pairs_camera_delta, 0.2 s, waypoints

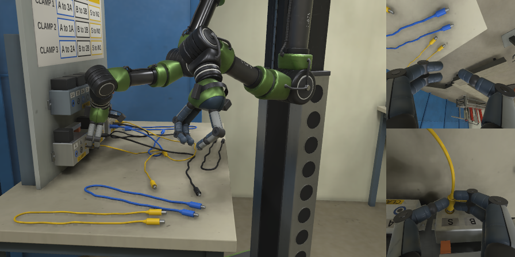R -323 62 1120, -19 97 18, 11 20 -97, 6, tips 0 -11 127, 12 12 130, -12 12 131. L -2 40 747, -29 96 2, 67 22 -71, 26, tips 0 22 130, 12 -21 131, -12 -21 131. Base. Camera 405, 1 -97 -25

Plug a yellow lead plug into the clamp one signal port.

R: position x=-1 y=+0 z=+0 rotation rx=-0.2 ry=-0.6 rz=+0.7 grip=-6 thumb thumb_x=+0 thumb_y=+10 thumb_z=-6 index index_x=+0 index_y=-10 index_z=-6 middle middle_x=+0 middle_y=-10 middle_z=-6 | L: position x=+0 y=+0 z=+0 rotation rx=+0.4 ry=+0.1 rz=-0.2 grip=-1 thumb thumb_x=+0 thumb_y=+0 thumb_z=+0 index index_x=+0 index_y=+0 index_z=+0 middle middle_x=+0 middle_y=+0 middle_z=+0 | base forward=+0 left=+0 turn_left=+0.1
